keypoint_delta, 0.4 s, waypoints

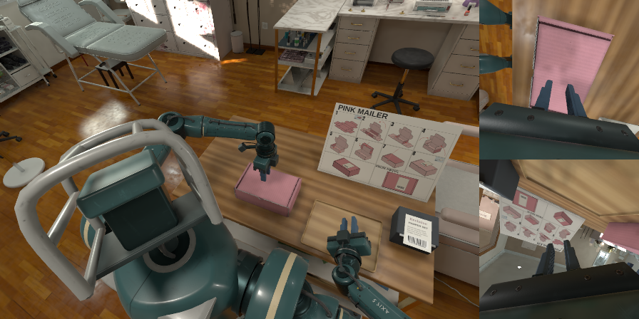R 277 766 381, 34 25 91, -81 57 15, 19. L 21 764 592, -3 100 -5, 45 6 89, 27. Base. Camera 897, -8 74 66, 99 10 0

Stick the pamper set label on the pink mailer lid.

R582487451494519501504549477 L489482544493499488517504536 B500501500
